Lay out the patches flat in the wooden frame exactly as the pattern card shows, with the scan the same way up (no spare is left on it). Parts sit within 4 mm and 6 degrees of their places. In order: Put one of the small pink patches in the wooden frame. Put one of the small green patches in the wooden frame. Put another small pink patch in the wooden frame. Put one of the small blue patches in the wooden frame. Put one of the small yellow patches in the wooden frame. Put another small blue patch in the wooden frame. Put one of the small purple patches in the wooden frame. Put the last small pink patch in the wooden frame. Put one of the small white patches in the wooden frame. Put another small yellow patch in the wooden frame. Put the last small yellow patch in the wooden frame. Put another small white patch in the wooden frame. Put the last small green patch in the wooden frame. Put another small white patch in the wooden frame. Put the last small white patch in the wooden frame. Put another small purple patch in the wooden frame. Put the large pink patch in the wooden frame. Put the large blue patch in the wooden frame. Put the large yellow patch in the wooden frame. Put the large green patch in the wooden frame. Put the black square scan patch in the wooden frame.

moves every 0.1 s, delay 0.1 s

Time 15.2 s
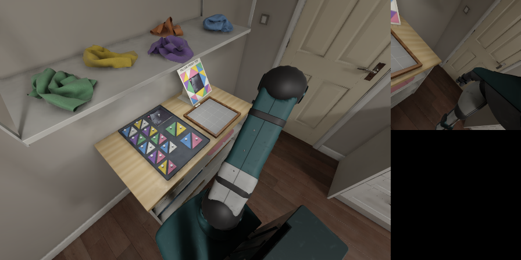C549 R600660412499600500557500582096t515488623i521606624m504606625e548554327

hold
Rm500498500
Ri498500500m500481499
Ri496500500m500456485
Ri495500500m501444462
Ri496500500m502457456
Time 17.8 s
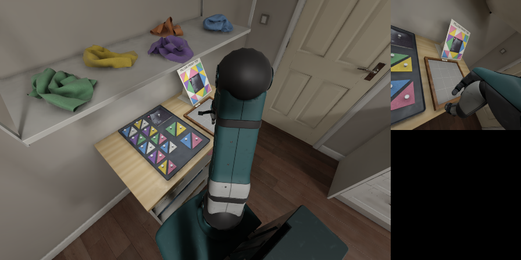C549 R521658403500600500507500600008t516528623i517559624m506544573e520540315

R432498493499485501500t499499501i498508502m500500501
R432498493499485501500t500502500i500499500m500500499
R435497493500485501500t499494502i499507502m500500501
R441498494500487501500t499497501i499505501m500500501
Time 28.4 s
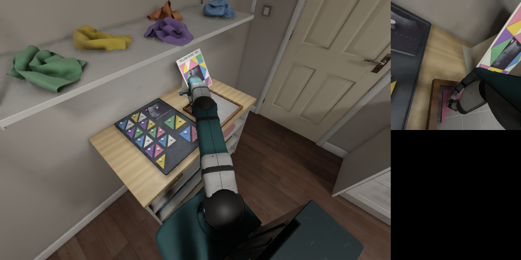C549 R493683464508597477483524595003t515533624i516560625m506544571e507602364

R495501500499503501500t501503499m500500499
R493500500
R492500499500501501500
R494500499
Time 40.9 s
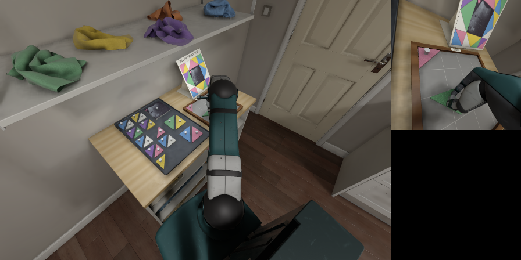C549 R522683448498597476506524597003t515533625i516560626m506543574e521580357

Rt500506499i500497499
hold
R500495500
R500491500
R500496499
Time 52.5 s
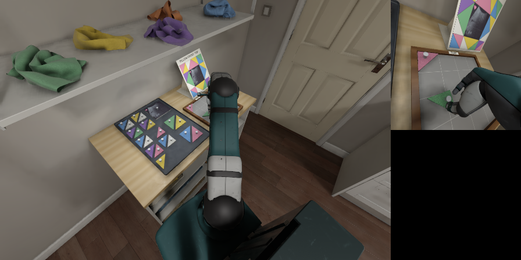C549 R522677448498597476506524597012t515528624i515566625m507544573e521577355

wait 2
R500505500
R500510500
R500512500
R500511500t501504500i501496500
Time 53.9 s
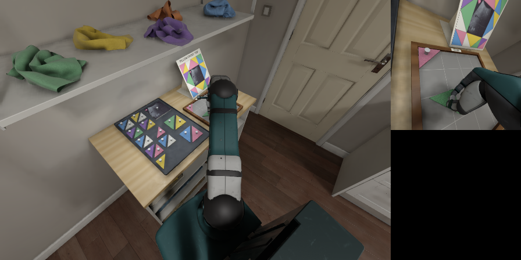C549 R522683449498597476506524597004t515532624i516559626m507543574e521580357

Rt500504499i500497499m500500497
R500495500
R500491500m500500498
R500496499
R500505499
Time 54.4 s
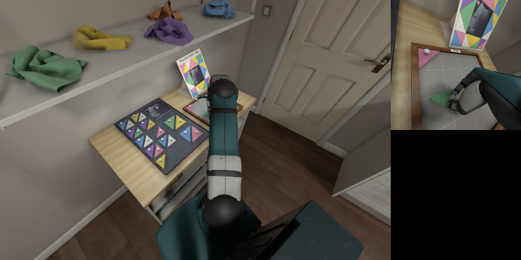C549 R522681449498597476506524597003t515533624i516559625m507543571e521579356

R500507500
R500504500
R500501500
R500501500
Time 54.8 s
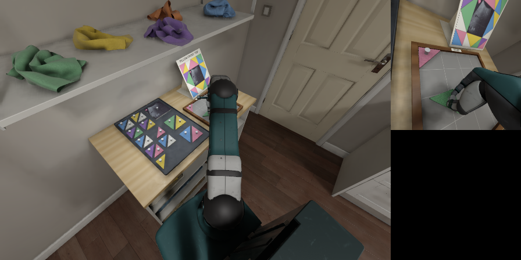C549 R522683448498597476506524597003t515533624i516559625m507543571e521580357

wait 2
Rt500502500i500498500
Rt500501500i500499500
Rt500499500i500501500
Rt500497500i500503500
Ri500504500
hold
Ri499503500m500500501
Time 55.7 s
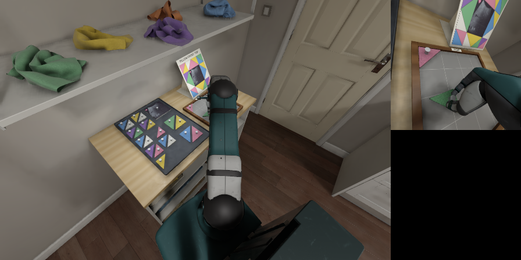C549 R522683448498597476506524597007t515530624i516561625m507543571e521580357

Ri499503500
R500499500i499504500
R500491500i499504500
R500483500i500503500
R500484500t500499500i500501500m500500501
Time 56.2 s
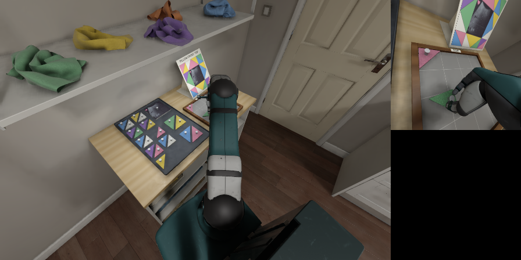C549 R522681448498597476506524597010t515530624i515565625m507543571e521579356

R501492500m499500502
Ri500499500
R500499500m500500502
Rm500500501
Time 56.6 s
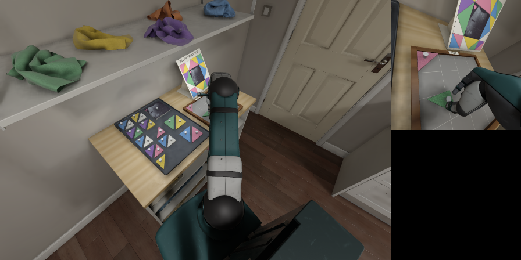C549 R523678448498597476506524597010t515529624i515566625m506543573e521577355

hold
hold
R500505500
R500510500
R500513500
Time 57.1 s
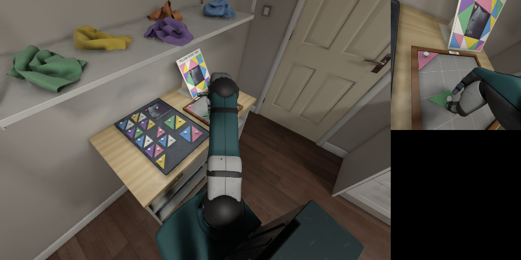C549 R523679448498597476506524597010t515529624i515565625m506543574e521577356

R501511500t500505500i500495500
R501508499
Ri500495500
R500501500t500504500i500495500
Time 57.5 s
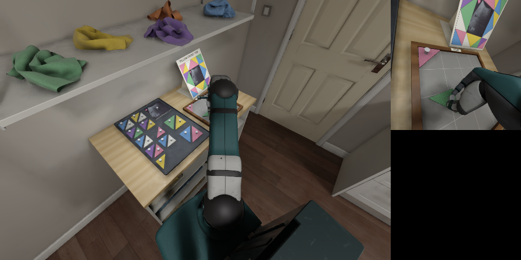C549 R523683448499597476506524597004t515533624i515561626m506543574e521580357

Rt500504500i501495500
Rt500502499i500497499
Rm500500498
hold
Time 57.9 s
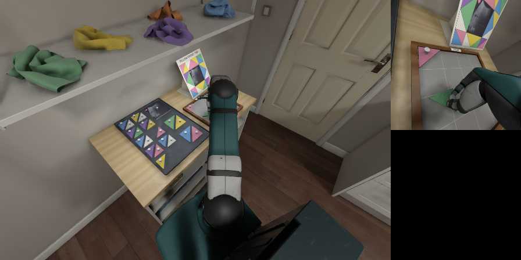C549 R523683448499597476506524597003t515533625i516559626m506543574e521580357

Rm500500497
hold
R500495500
R500491500
R500496500
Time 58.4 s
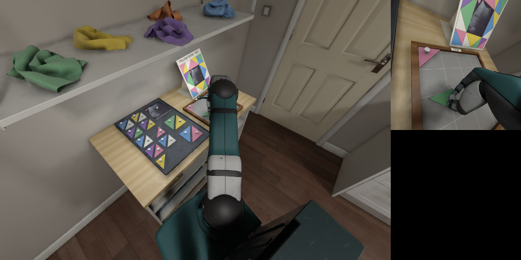C549 R523682448499597476506524597003t515533624i516559625m506543571e521580357

R500505499
R500507500
R500504500
R500502500
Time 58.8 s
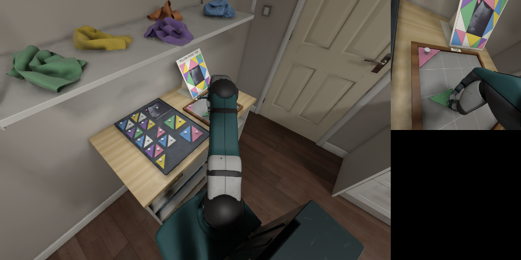C549 R523683448499597476506524597003t515533624i516559625m506543571e521580357

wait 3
Rt500501500i500499500
Rt500501500i500500501
Rt500498500i500502500
Rt500497500i500503500
hold
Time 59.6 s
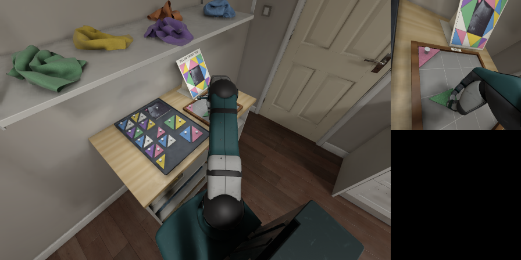C549 R523683448499597476506524597005t515532624i516560626m506543571e521580357

Ri499503500
Ri499503500m500500501
Ri499504500
R500494500i499505500
R500484500
R498470498t500499500i500502500
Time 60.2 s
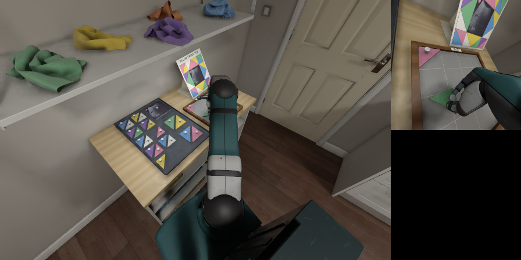C549 R523682448499597476506524597009t515530624i515564625m506543572e521580357

R495457495m500500501
R485451487501498500500i500499500m500500502
R472455475503495500500
R460467465504493500500t501499500
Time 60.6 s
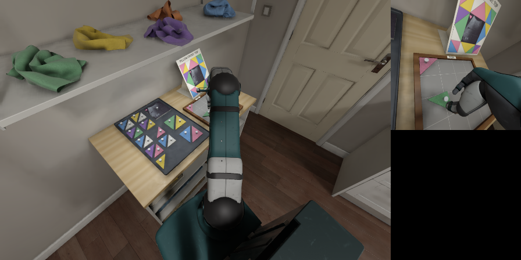C549 R520667446499597477505523597010t514529624i515566625m506543573e519569351

R454480458504491500500
R450489456504490500500
R448492455504490500500
R448492455504489501500
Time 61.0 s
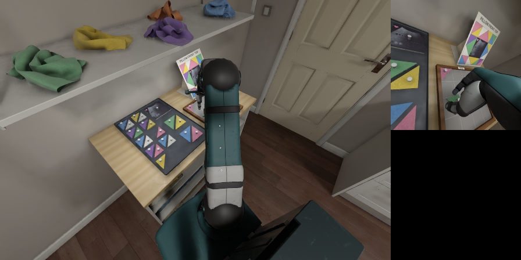C549 R502657430501599484493516598011t515528624i515565625m506543574e512553336

R448493454504489501500m500500501
R447493454505488501500
R447493454505487502500
R447493455504487502500
